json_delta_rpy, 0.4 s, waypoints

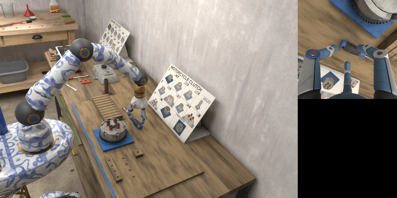R 574 -58 80, 1 -1 -100, 6 100 -1, 56, tips 0 -36 147, 31 18 147, -31 18 147. Base. Camera -36 -923 919, 51 66 -56, 82 -57 7

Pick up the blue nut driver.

{"arm": {"position": {"x": 1.1, "y": -1.2, "z": -44.7}, "rotation": {"roll": 0.0, "pitch": 0.0, "yaw": -0.5}, "thumb": {"thumb_x": 0.0, "thumb_y": -0.1, "thumb_z": 0.0}, "index": {"index_x": 0.2, "index_y": 0.0, "index_z": 0.0}, "middle": {"middle_x": 0.5, "middle_y": -0.3, "middle_z": 0.0}}, "base": {"forward": -0.1, "left": 0.0, "turn_left": 0.0}}
